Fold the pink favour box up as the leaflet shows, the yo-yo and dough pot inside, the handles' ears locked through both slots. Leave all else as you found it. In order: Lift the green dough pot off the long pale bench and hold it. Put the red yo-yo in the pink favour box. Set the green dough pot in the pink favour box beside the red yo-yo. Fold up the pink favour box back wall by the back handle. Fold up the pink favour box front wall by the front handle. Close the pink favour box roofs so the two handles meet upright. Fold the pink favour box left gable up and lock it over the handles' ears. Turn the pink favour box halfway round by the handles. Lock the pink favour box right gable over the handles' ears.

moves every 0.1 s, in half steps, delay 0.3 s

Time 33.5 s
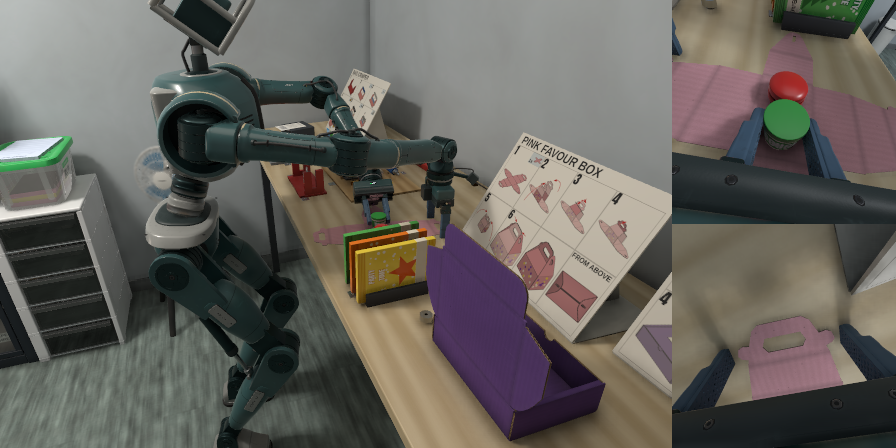C527 R561642528500600500509500400110e501574484 L520639528506550413400500493040e485570630

hold
R500504500 L500504500
R500506500500500500496 L500506500
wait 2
R499506496498500500496
hold
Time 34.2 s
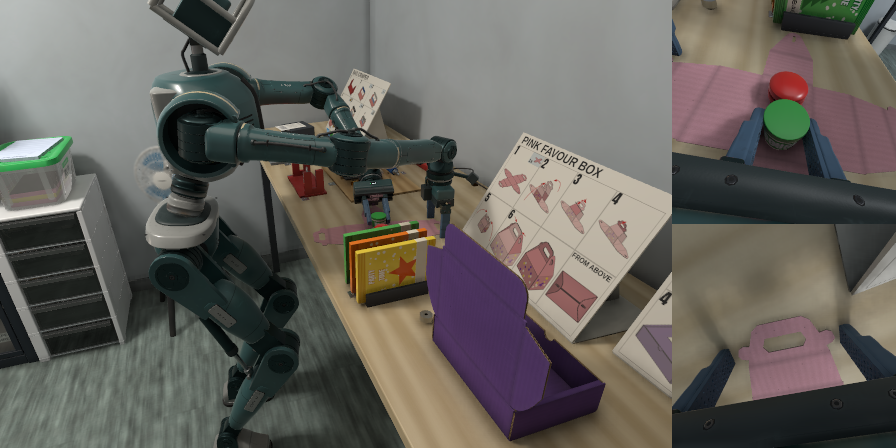C527 R561642528500600501509501400106e501574484 L520639528506549413400500493040e485570630

R501506496498500500496
hold
R501506496498500500496
hold
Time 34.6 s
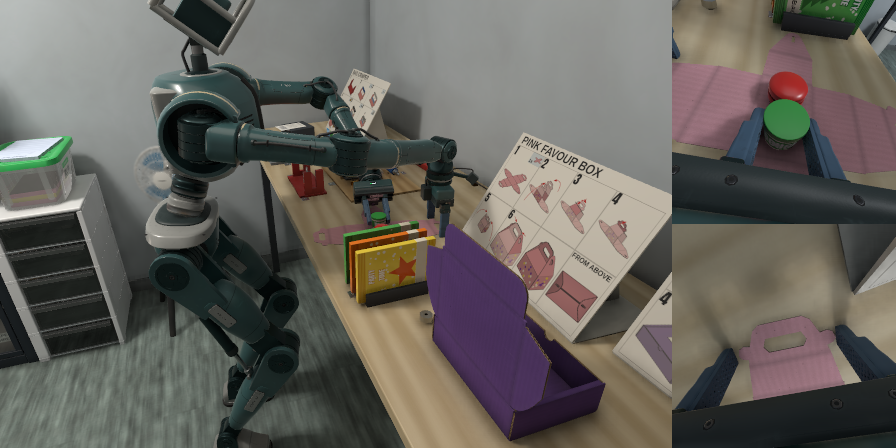C527 R561642528500600501509501400099e501574484 L520639528506549413400500493040e485570631

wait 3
R500498498
R498488499500500500500
R496476499
R494470499
R490466500
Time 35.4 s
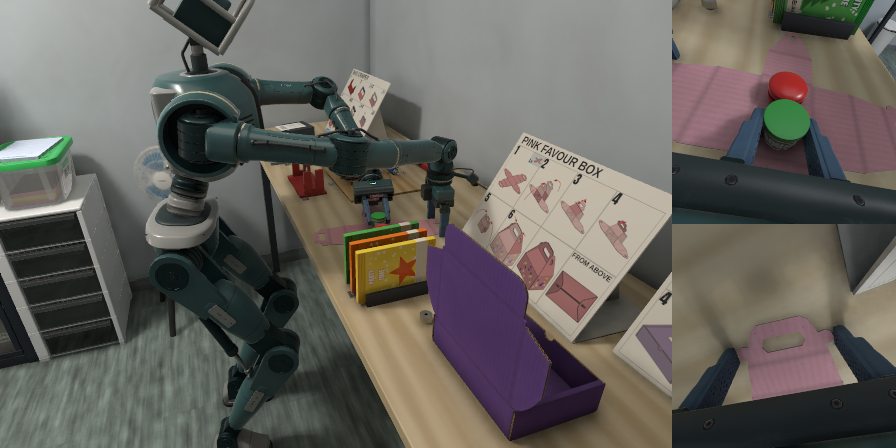C527 R561642528500600501508501400098e501574484 L520639528506549413400499493040e485570631

R485460499
R480456501
R475454500
R471454499
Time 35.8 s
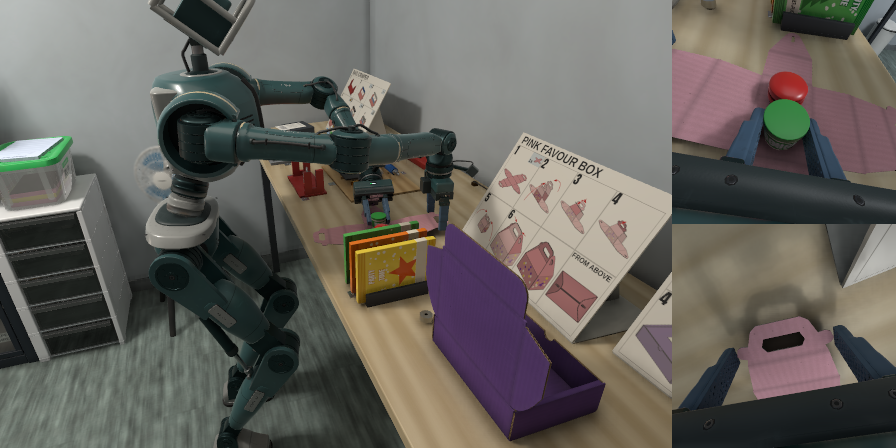C527 R560636527501600501508501400098e501570481 L520639528506549413400499493040e485570631

R467456500
R461460499
R456464498
R454468498
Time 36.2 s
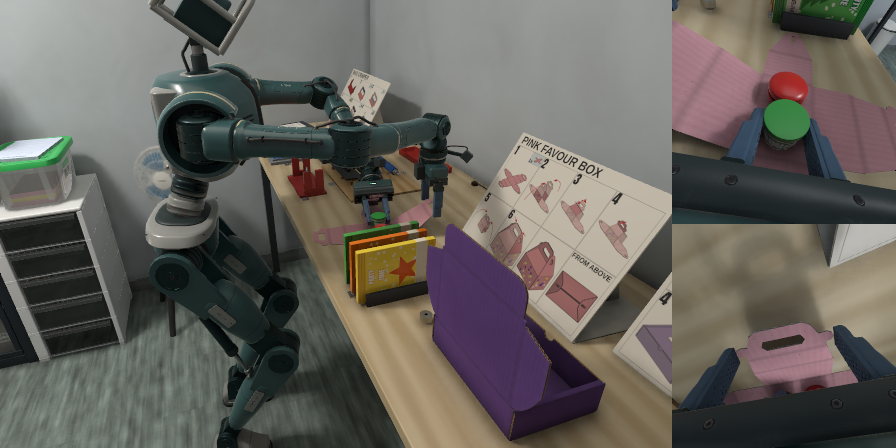C527 R555625527501600501509501400098e501565474 L520639528506549413400499493040e485570631

R452474499
R450480497
R450486497500502502500
R454490498
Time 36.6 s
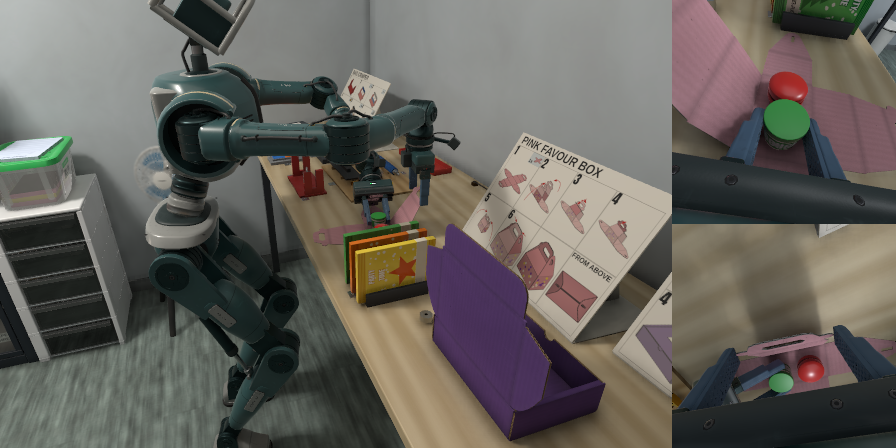C527 R546617526501600501509501400098e500561466 L520639528506549413400499493040e485570631

R458496497
R458502497
R456506498
R457514500
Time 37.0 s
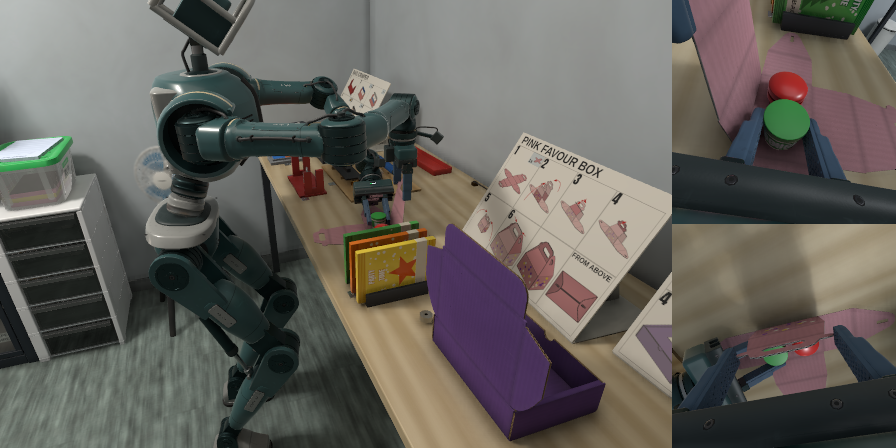C527 R535613525501600500508500400098e498559460 L520639528506549413400499493040e485570631

R459522499
R465530500
R471536501502498501500
R478534501
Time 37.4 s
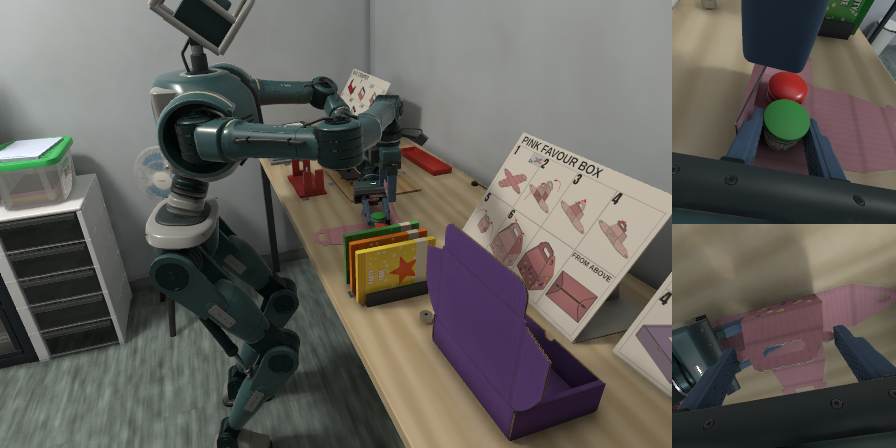C527 R525614524501600500508500400099e496559455 L520639528506549413400499493040e485570631

R486528501
R495518503
R499510504500500502511
hold
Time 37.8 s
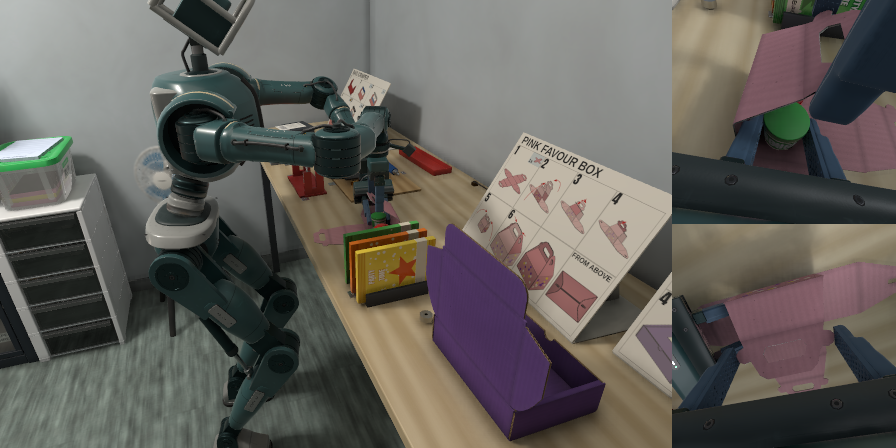C527 R518620524500600500508500400098e495562452 L520639528506549413400499493040e485570631

hold
hold
R498502499
R479502497
